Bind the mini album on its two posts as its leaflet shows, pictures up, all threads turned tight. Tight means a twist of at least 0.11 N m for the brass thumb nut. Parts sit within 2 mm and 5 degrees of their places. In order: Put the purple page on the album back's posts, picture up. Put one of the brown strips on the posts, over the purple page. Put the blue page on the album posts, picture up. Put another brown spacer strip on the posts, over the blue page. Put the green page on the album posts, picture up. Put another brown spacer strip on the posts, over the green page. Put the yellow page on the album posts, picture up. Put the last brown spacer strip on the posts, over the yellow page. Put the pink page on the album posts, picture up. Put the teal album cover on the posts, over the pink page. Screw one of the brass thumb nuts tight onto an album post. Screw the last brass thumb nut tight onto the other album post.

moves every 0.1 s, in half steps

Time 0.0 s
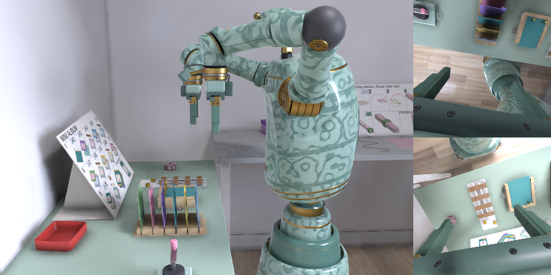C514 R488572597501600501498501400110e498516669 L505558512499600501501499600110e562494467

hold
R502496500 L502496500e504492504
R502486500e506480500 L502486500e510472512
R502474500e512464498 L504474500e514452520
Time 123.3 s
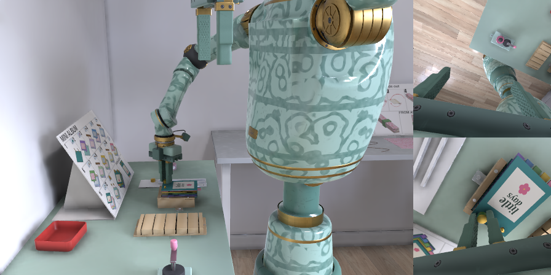C514 R465618565500600500572500431017e490516615 L503507408499600501475499597110e571430394

R500500500500614500500e502504500
R500500500500614500500
R500502500498616500500
R500502500498616500500
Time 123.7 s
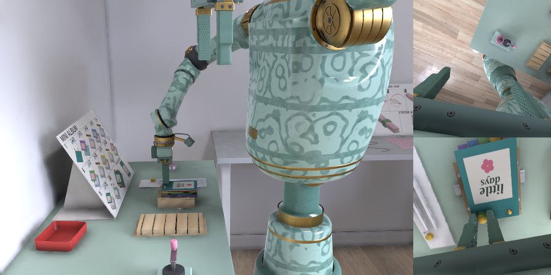C514 R465618565500600500497500400017e491517615 L503507408499600501475499597110e571430394

R500500500498614500500
R500500500498614500500e502502502
R500502502500614500500
R500502502500614500500
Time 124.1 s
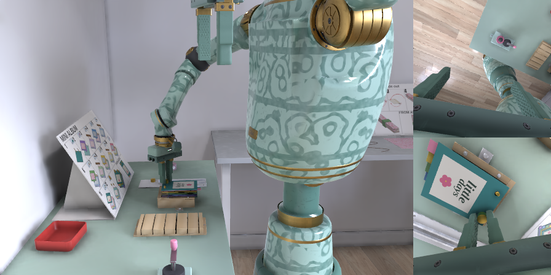C514 R465618565500600500424500435017e491518616 L503507408499600501475499597110e571430394

R502502502498614500500
R502502502498590500500
R502502500500546500500
hold
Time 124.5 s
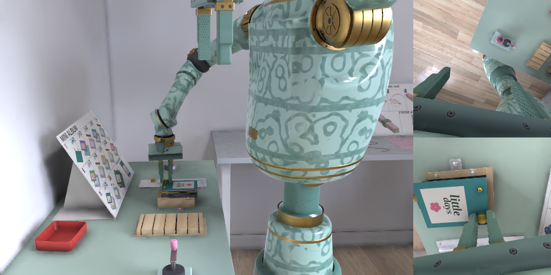C514 R465618565500600500402500481017e493519616 L503507408499600500475499597110e571430395

hold
hold
R502500500500498500510
R502500500500498500508
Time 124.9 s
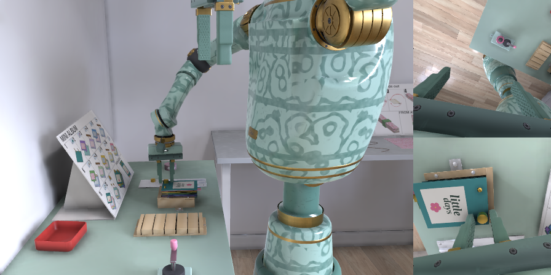C514 R465618565500600500402500481027e493519616 L503507408499600500475499597110e571430395

hold
R500500500
R500500500500474500500
R500500500500430500500
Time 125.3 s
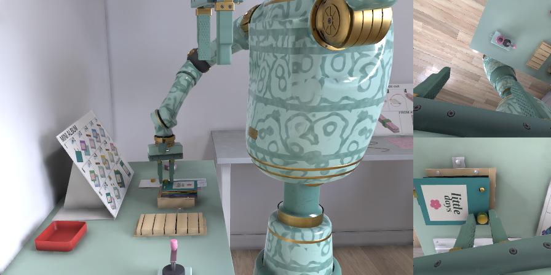C514 R465618565500600500405500467025e493519616 L503507408499600500475499597110e571430395

R500500500500398500500
R500498500500388500500e492490496
R500498500500386500500
R500498500500386502500
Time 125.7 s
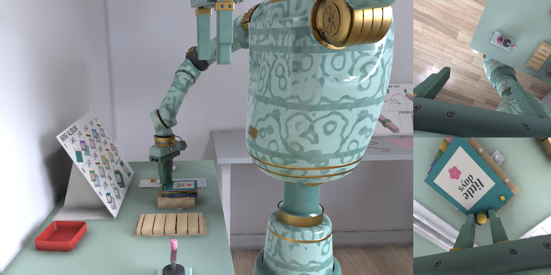C514 R465618565500600500459500409025e491518615 L503507408499600500475499597110e571430394

R502500500502386500500
R500500500502386500500
R500500500500386500500e490492496
R500500500500386500500
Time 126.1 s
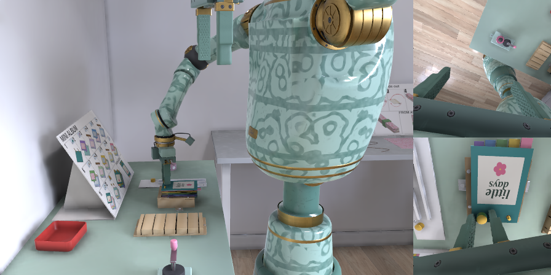C514 R465618565500600500540500408025e490517615 L503507408499600501475499597110e571430394

R500498500500386500500
R502498500500386500500
R500498500500386500500
R500500500502386502500e492492496
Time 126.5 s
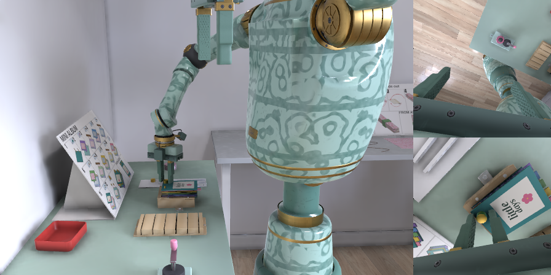C514 R465618565500600500595500468025e489516615 L503507408499600500475499597110e571430394

R500500500502386502500
R500498500500384500500
R500500500500386500500
R500500500500386500500
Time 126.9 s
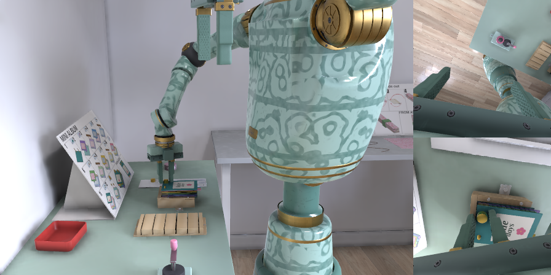C514 R465618565500600500587500549025e488514614 L503507408499600500475499597110e571430394

R502500500502386500500e490492494
R500498500502386500500
R500498500500386500500
R502500500500386500500
